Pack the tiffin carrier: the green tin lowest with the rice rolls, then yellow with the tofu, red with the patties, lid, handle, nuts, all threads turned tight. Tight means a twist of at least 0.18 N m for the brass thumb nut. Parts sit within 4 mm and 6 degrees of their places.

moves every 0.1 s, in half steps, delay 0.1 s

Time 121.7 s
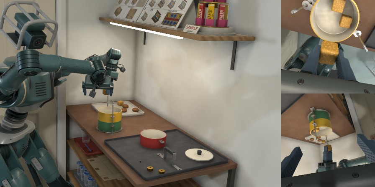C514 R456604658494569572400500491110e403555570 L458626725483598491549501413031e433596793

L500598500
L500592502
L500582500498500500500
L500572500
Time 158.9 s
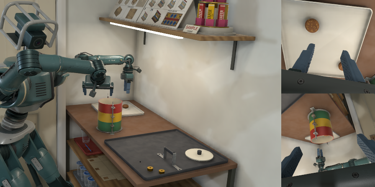C514 R456604659494569572400500491110e403555570 L483645823498600500535501406053e411593805

L496558561500484498500
L497560536500490498500e510500494
L498560518e507500496
L500552508e507504496
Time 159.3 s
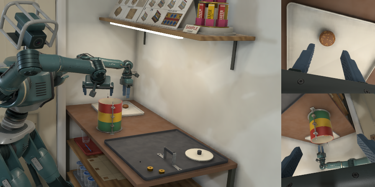C514 R456604659494569572400500491110e403555570 L482658832500600500543500410053e413593804

L500532502e505504497
hold
L500500498
hold
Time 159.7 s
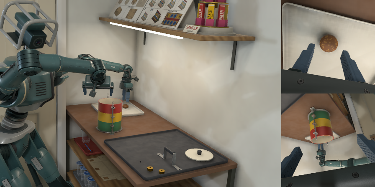C514 R456604659494569572400500491110e403555570 L482662832500600500543500410053e414594804

hold
hold
L500524500
L502550499
L502560499500498500500
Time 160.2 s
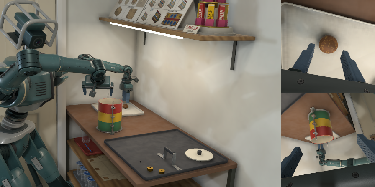C514 R456604659494569572400500491110e403555570 L483667832500600500543500410053e416595803

L500552500
L498528501
L500508500
hold
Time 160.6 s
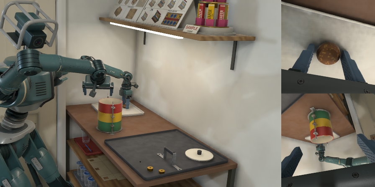C514 R456604659494569572400500491110e403555570 L483674832500600500543500410053e418596803

L500500500500500500497
L500500500500500500496
hold
L500500500500500500497
hold
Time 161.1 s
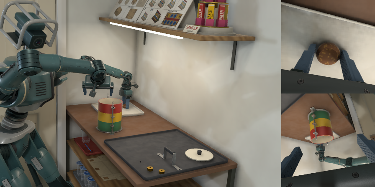C514 R456604659494569572400500491110e403555570 L483674832500600500543500410046e418596803

L500500500500500500497
hold
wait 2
L500500500500500500497
L500500500500500500496
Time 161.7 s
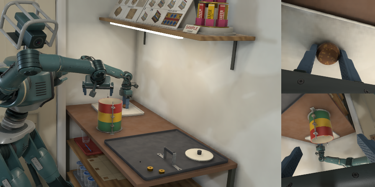C514 R456604659494569572400500491110e403555570 L483674832500600500543500410043e418596803

L500500500500500500509
L500500500500500500497
L500500500500500500496
L500500500500500500509
L500500500500500500497
L500500500500500500496
L500500500500500500509
L500500500500500500497
L500496500
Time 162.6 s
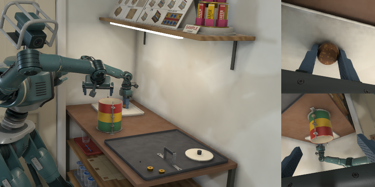C514 R456604659494569572400500491110e403555570 L483674832500600500543500410040e418596803

L500470498500500500509
L502442490
L507436456500494500497
L509446422500488500509
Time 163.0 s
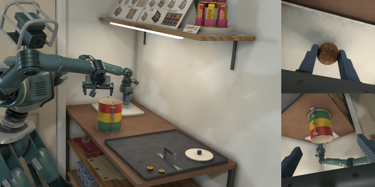C514 R456604659494569572400500491110e403555570 L483665828500600500545500411040e414594804

L511456404500486500500
L510458400500486500500
L510458400500486502500
L510458400498486501500
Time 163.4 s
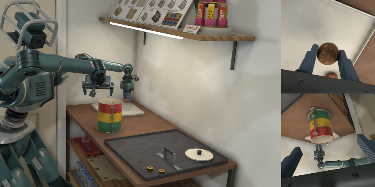C514 R456604659494569572400500491110e403555570 L485655807500600501554500416040e410594806

L510458400498484501500
L504458400500484500500
L498458399500484500500
L494458400498484501500
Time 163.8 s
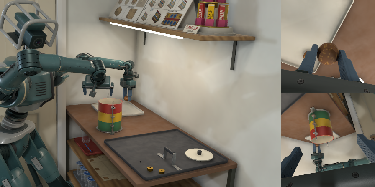C514 R456604659494569572400500491110e403555570 L486646785501600501563500423040e413592804

L487458402498484501500
L481456403500486500500e519480488
L474456403500486500500e519474488
L469456406500484502500e521480489
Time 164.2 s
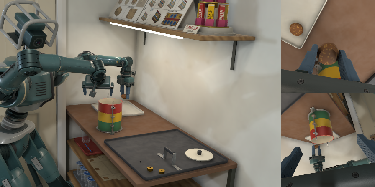C514 R456604659494569572400500491110e403555570 L482637764501600500571500430040e418588802

L465458407500484502500e524484487
L461460408500484502500e524478485
L456460409500484500500e528472480
L454458411500484500500e530470477
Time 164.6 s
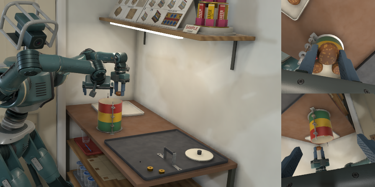C514 R456604659494569572400500491110e403556570 L474628744501600501579500439040e423584799

L453458412498486501500e531468475
L453464414498486501500e532462469
L459496424500486502500e532474471
L468532437500488500500
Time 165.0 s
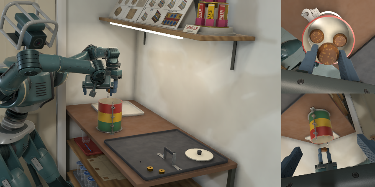C514 R456604659494569572400500491110e403555570 L464622726500600501585500448040e430577792

L482564465
L495580488
L500582500
L500574502
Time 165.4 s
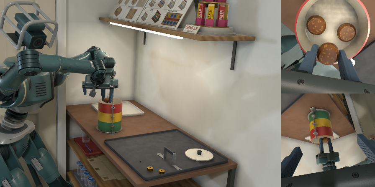C514 R456604659494569572400500491110e403555570 L462637722500600500587500450040e433581791

L500558500
L500542500500500500510
L500522500500500500509
hold
